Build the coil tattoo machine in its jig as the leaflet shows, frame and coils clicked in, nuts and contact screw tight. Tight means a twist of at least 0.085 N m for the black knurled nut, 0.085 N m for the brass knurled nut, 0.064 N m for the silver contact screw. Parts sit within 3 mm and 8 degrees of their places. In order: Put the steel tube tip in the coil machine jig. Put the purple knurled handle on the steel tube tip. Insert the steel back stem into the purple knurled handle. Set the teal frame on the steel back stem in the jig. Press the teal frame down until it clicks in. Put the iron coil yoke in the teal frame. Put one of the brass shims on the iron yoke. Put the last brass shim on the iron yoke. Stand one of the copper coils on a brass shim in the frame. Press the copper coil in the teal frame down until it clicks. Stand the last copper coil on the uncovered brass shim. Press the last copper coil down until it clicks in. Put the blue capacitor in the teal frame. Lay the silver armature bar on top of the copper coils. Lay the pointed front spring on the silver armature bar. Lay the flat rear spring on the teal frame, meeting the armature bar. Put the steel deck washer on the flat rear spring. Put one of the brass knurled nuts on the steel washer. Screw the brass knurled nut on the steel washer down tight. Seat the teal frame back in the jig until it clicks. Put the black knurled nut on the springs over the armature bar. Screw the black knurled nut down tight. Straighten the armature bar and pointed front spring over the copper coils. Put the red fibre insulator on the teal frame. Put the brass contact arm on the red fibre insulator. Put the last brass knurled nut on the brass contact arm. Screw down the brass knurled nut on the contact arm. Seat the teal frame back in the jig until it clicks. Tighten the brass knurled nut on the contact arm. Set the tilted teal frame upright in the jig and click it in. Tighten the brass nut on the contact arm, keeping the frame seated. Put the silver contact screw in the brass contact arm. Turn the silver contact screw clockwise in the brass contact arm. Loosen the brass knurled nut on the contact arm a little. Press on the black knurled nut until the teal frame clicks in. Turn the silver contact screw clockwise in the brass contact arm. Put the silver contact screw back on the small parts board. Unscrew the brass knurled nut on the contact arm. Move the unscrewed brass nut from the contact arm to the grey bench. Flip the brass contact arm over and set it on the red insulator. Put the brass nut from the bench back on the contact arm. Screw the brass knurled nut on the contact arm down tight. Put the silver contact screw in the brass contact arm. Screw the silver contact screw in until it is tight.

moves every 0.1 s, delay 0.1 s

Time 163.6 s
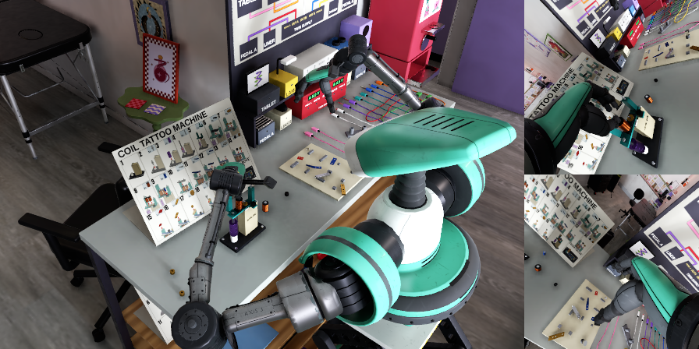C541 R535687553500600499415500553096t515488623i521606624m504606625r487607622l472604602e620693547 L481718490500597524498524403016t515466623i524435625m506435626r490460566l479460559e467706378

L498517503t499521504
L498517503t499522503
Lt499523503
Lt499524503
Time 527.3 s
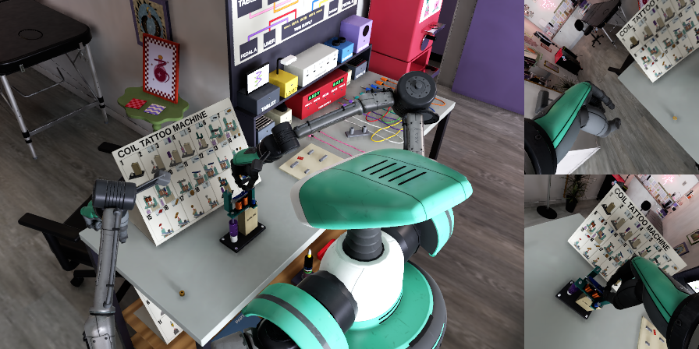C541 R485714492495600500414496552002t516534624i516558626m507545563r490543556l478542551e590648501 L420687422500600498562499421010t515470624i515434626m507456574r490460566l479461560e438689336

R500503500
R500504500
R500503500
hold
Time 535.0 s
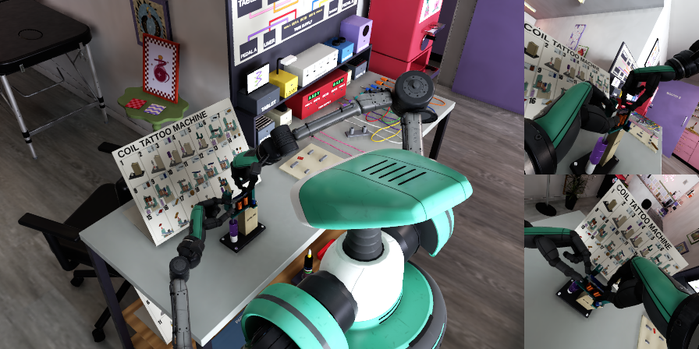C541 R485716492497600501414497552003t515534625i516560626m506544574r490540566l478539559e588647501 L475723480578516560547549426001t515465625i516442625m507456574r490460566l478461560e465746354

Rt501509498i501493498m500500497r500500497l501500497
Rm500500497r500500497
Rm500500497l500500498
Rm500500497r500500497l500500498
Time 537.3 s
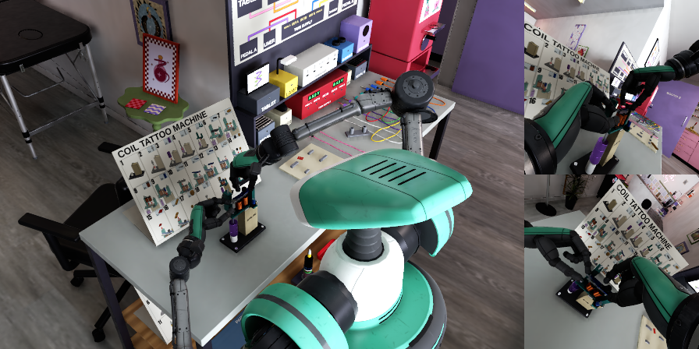C541 R485716492497600501414497552001t503535625i528559626m506544569r490541562l478541556e588647501 L475723480578516560547549426001t515465625i516442625m507456574r490460566l478461560e465746354

Rt507509499i494491498l501500501
Rt507505500i496495499m500500501
Rt507504500r500500501
Rt508504499i497496498
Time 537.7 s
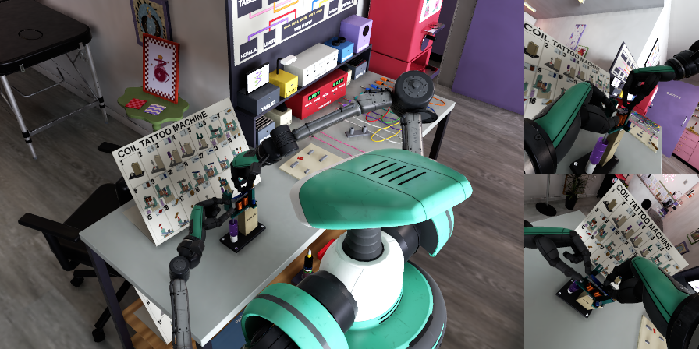C541 R485716492497600501414497552000t505539625i524555626m506544570r490541563l479541557e588647501 L475723480578516560547549426001t515465625i516441625m507456574r490460566l478461560e465746354

Rt509505499
Rt509505498i496495497m500500501
Rt509506498
Rt508507497i496494497
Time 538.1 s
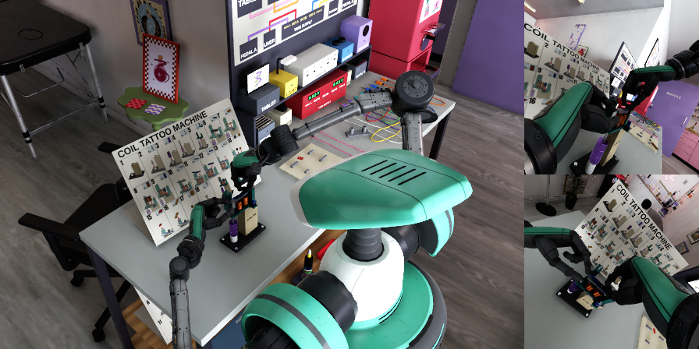C541 R485716492497600501414497552000t509537625i521557626m506544571r490541564l479541557e588647501 L475723480578516560547549426001t515465625i516441625m507456574r490460566l478461560e465746354

Rt508508498i497493498
Rt507509497
Rt503499500i498501500
Rt502496500i499504500
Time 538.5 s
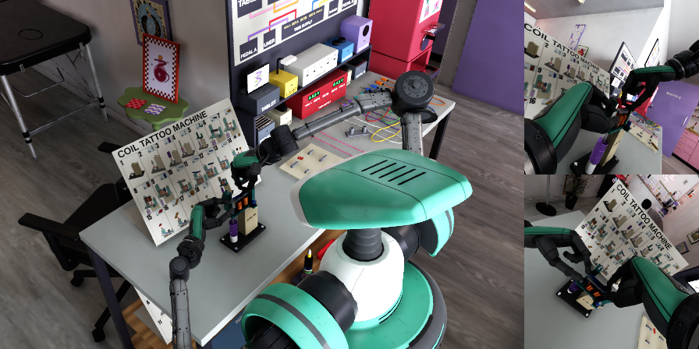C541 R485716492497600501414497552002t515535625i516559626m506544572r490541564l479541557e588647501 L475723480578516560547549426001t515465625i516441625m507456574r490460566l478461560e465746354

R500500499t501496500i500505500 Li499501501
Rt497498500i503504500
Rt492501500i508500500
Rt488504500i511496500 Li500500499
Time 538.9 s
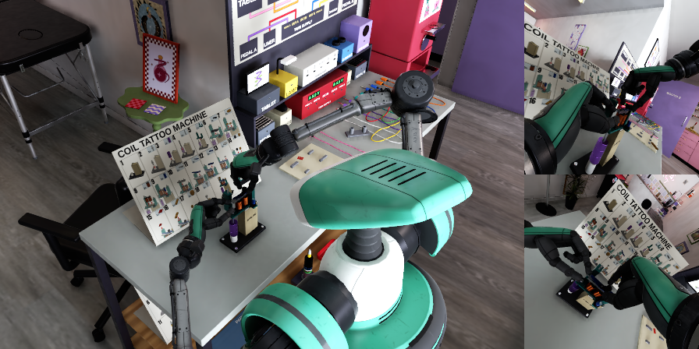C541 R485716492497600501414497552008t515531625i516563626m506544572r490541564l479541557e588647501 L475723480578516560547549426001t515465625i516441626m507456574r490460566l478461560e465746354

Rt489506500i509494500
Rt496507499i504494499
Rt503508499i498492498
Rt508509499i495491498
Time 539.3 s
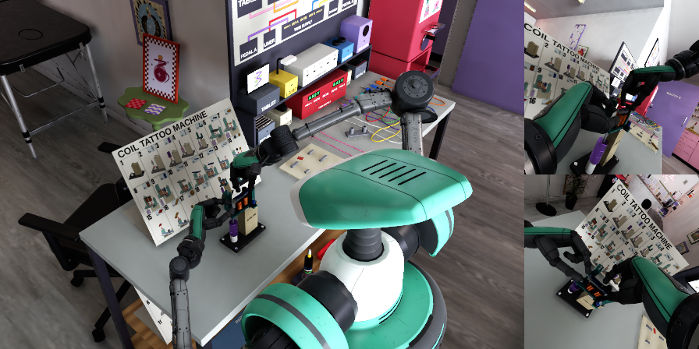C541 R485716492497600501414497552000t503536625i528558626m506544572r490541564l479541557e588647501 L475723480578516560547549426001t515465625i516442625m507456574r490460566l478461560e465746354

Rt508505500r500500501
Ri497496499
Rt507504499i497496498
Rt507505499i496496498
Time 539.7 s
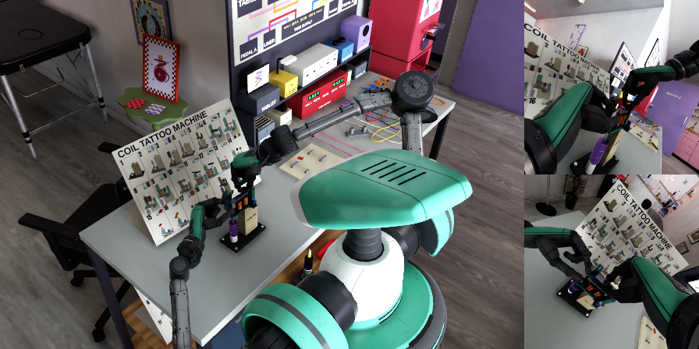C541 R485716492497600501414497552000t507539625i524555626m506544572r490541565l479541557e588647501 L475723480578516560547549426001t515465625i516442625m507456574r490460566l478461560e465746354

Rt508505498
Rt509506498i496495498
Rt509507498i496494498
Rt508508497
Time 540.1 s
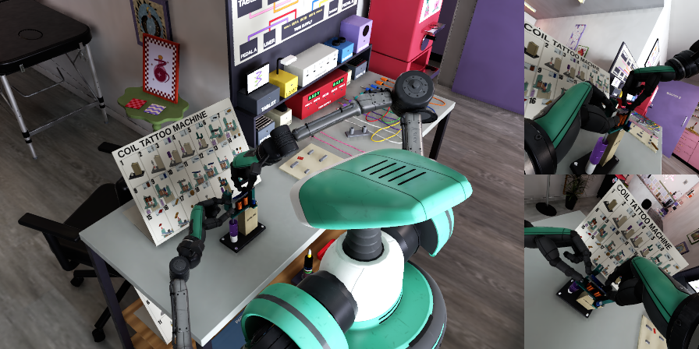C541 R485716492497600501414497552000t509536625i521557626m506544572r490541565l479541557e588647501 L475723480578516560547549426001t515465625i516441625m507456574r490460566l478461560e465746354

Rt507509497i498493497
Rt503500500i498501500
Rt503497500i499503500
Rt502496500i499505500
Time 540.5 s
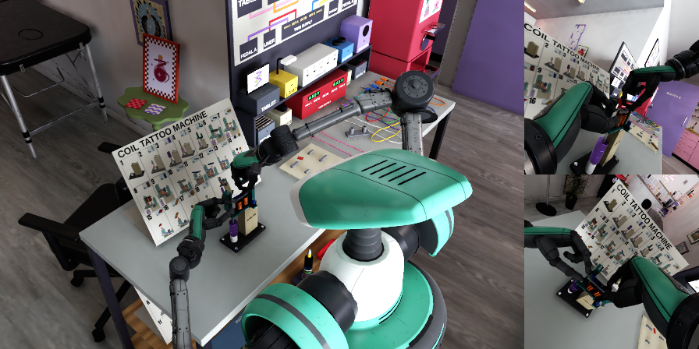C541 R485716492497600501414497552002t514534625i516559626m506544572r490541565l479541557e588647501 L475723480578516560547549426001t515465625i516441625m507456574r490460566l478461560e465746354

Rt499497499i501504499
Rt494499500i506502500
Rt489503500i510498500
Rt489506500i511494500
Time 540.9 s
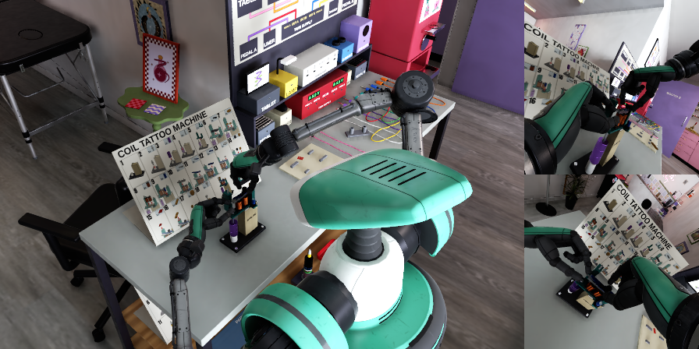C541 R485716492497600501414497552008t513531625i518563625m506544572r490541565l479541557e588647501 L475723480578516560547549426001t515465625i516441625m507456574r490460566l478461560e465746354

Rt493507500i506493500
Rt500508499i500493499
Rt506509499i496492498
Rt508509499i495492498
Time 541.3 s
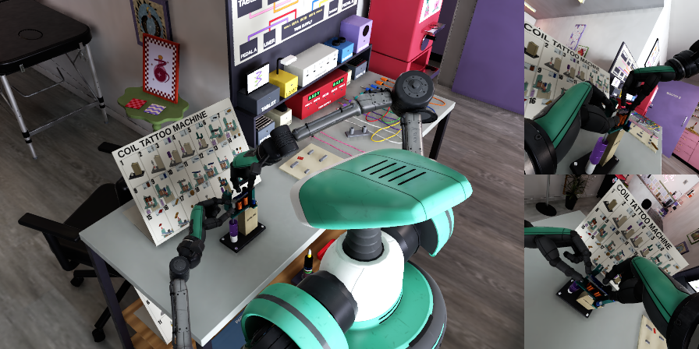C541 R485716492497600501414497552000t504539625i526555625m506544572r490541565l479541557e588647501 L475723480578516560547549426001t515465625i516441625m507456574r490460566l478461560e465746354

Rt508504500i497495499
Ri497495498
Rt508504499i497495498
Rt508505498i496495497
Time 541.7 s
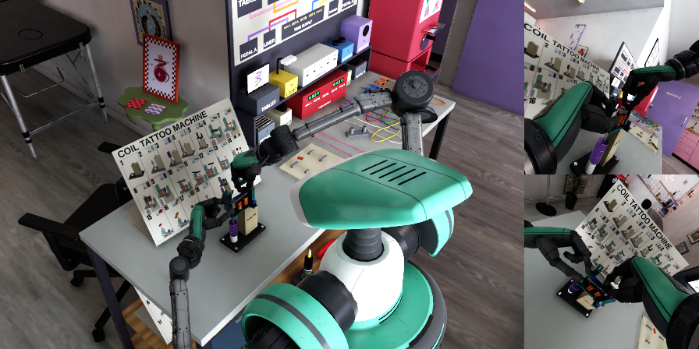C541 R485716492497600501414497552000t506539625i524555626m506544572r490541565l479541557e588647501 L475723480578516560547549426001t515465625i516441625m507456574r490460566l478461560e465746354

Rt509505498i496495498
Rt509506498i496494498
Ri496494498
Rt507508497i497493497
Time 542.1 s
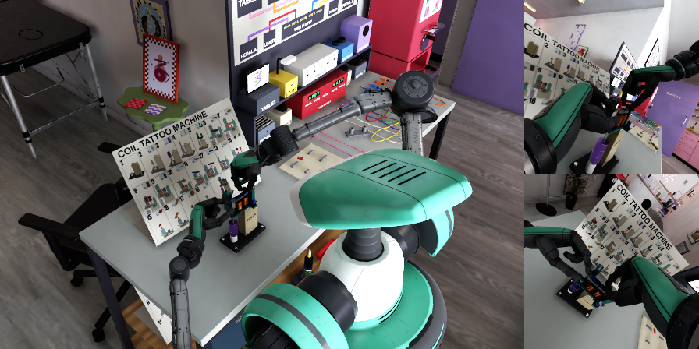C541 R485716492497600501414497552000t510536625i520558626m506544572r490541565l479541557e588647501 L475723480578516560547549426001t515465625i516441625m507456574r490460566l478461560e465746354

Rt507509497
Rt503499500i499502500
Rt502496500i499505500
Rt500496500i500505500
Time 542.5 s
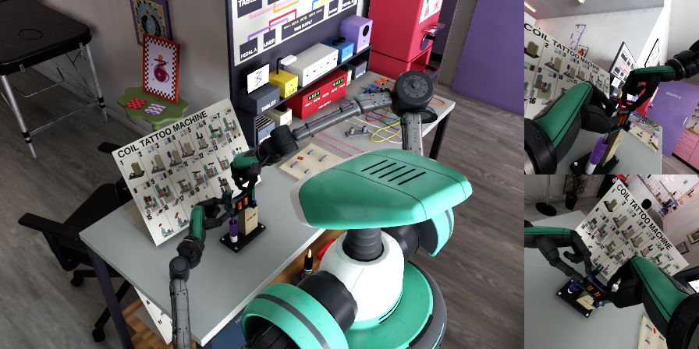C541 R485716492497600501414497552002t515534625i516559626m506544572r490541565l479541557e588647501 L475723480578516560547549426001t515465625i516441625m507456574r490460566l478461560e465746354

Rt496498500i504503500
Rt491501500i509499500
Rt488505500i511495500
Rt491507500i508494500
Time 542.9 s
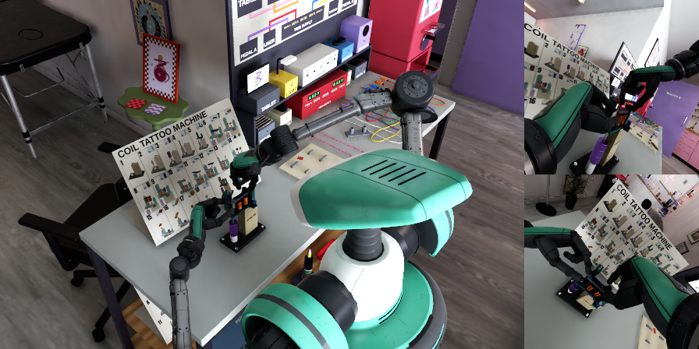C541 R485716492497600501414497552008t511531625i520563626m506544572r490541565l479541557e588647501 L475723480578516560547549426001t515465625i516441625m507456574r490460566l478461560e465746354

Rt497507499i502494499
Rt504508499i497492498
Rt507509499i495491498
Rt508505500i496494499
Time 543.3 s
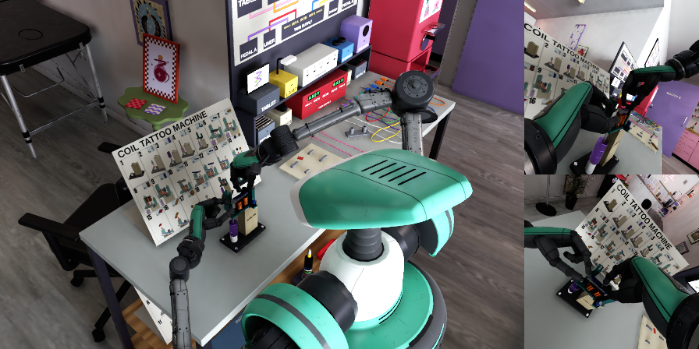C541 R485716492497600501414497552000t504539625i526555625m506544572r490541565l479541557e588647501 L475723480578516560547549426001t515465625i516441625m507456574r490460566l478461560e465746354

Ri497496499
Rt508504499
Rt508505498i497495497
Rt508505498i496495497
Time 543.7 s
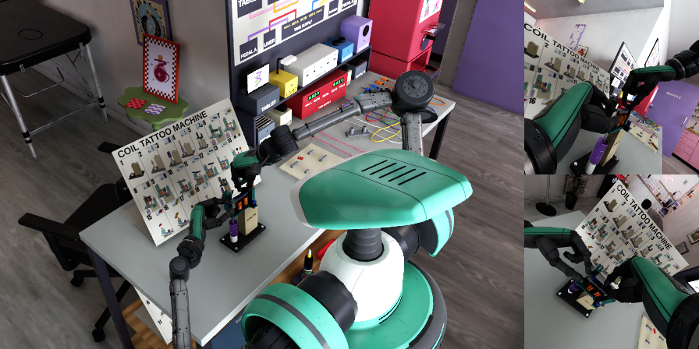C541 R485716492497600501414497552000t507538625i523556626m506544572r490541565l479541557e588647501 L475723480578516560547549426001t515465625i516441625m507456574r490460566l478461560e465746354

Rt509506498i496495497
Rt509507498i497494498
Ri497493498
Rt507509497
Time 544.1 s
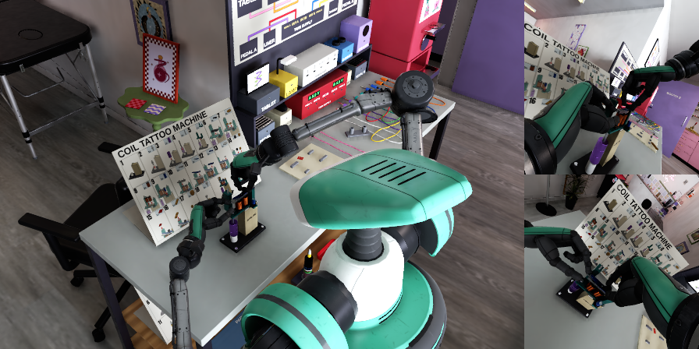C541 R485716492497600501414497552001t511535625i519558625m506544572r490541565l479541557e588647501 L475723480578516560547549426001t515465625i516441625m507456574r490460566l478461560e465746354

Rt503500500i498501500
Rt502497500i499504500
Rt502496500i500505500
Rt498497499i502503499
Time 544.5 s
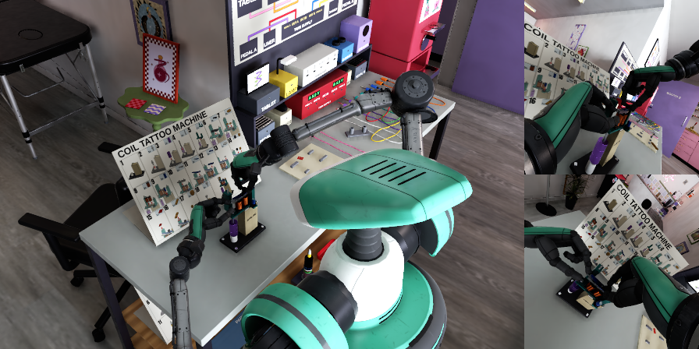C541 R485716492497600501414497552004t515533625i516560626m506544572r490541565l479541557e588647501 L475723480578516560547549426001t515465625i516441625m507456574r490460566l478461560e465746354

Rt493499500i507501500
Rt488503500i510497500
Rt489506500i510494500
Rt495507500i505493500
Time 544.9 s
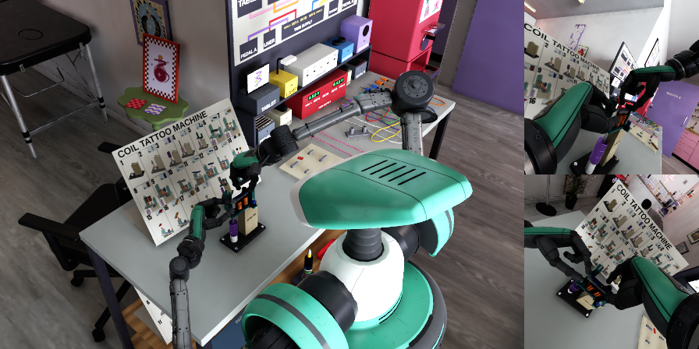C541 R485716492497600501414497552007t509531625i522563626m506544572r490541565l479541557e588647501 L475723480578516560547549426001t515465625i516441625m507456574r490460566l478461560e465746354

Rt502508499i499493499
Rt507509499i495491498
Rt507508499i495492498
Rt507504500i497495499
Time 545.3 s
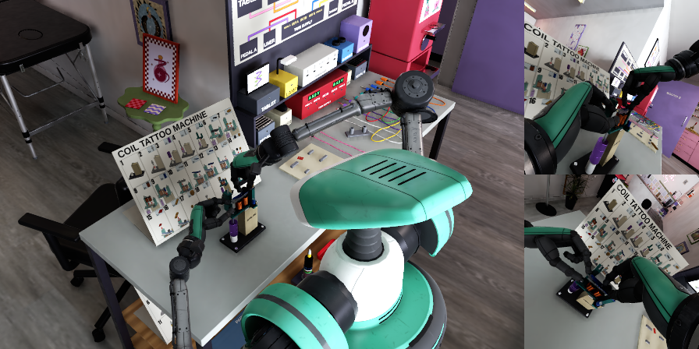C541 R485716492497600501414497552000t505540625i525555625m506544572r490541565l479541557e588647501 L475723480578516560547549426001t515465625i516441625m507456574r490460566l478461560e465746354

Rt508504499
Ri497496498
Rt508505498i496495497
Rt509506498i496495497
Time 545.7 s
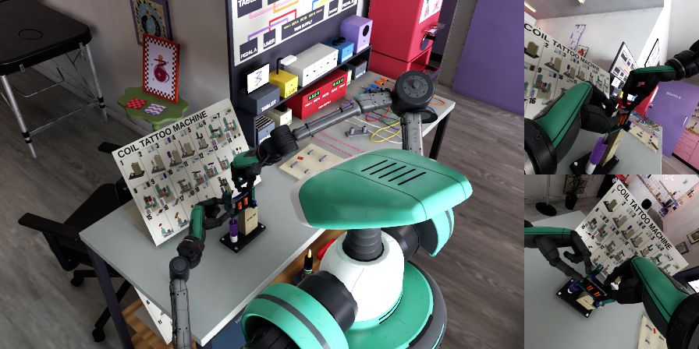C541 R485716492497600501414497552000t507538625i523556626m506544572r490541565l479541557e588647501 L475723480578516560547549426001t515465625i516441625m507456574r490460566l478461560e465746354

Rt509507498i496494497
Rt509508498
Ri498493498
Rt506509497
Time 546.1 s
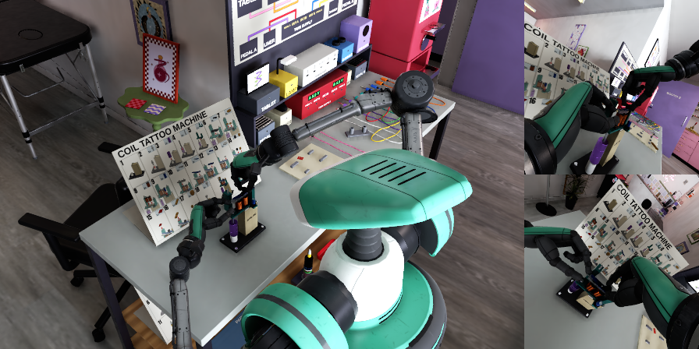C541 R485716492497600501414497552001t512535625i518558626m506544572r490541565l479541557e588647501 L475723480578516560547549426001t515465625i516441625m507456574r490460566l478461560e465746354

Rt502498499i498503500
Rt502495499i499505499
R500500500t500496500i500505500
Rt495498500i505502500
